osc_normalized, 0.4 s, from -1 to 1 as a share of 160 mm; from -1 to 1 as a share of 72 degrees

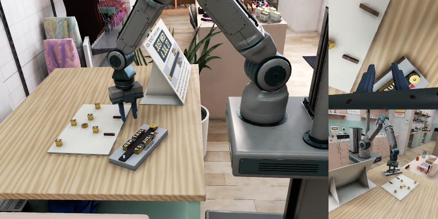R 520 -10 69, 0 0 -100, -87 -49 0, 31. Base. Camera 253 916 629, 13 -86 -49, -99 -11 -6

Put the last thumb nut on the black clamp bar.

[0.650, -0.080, 0.004, -0.002, -0.003, 0.550, 0.43, 0.000, 0.000, 0.000]
